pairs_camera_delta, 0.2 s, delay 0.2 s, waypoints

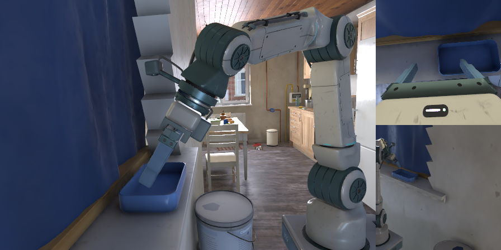R -54 71 429, -49 85 18, 9 -15 98, 110. Camera 219, -5 -99 -15

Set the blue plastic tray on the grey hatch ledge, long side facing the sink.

position x=+27 y=-55 z=-11 rotation rx=-0.3 ry=-0.6 rz=-0.5
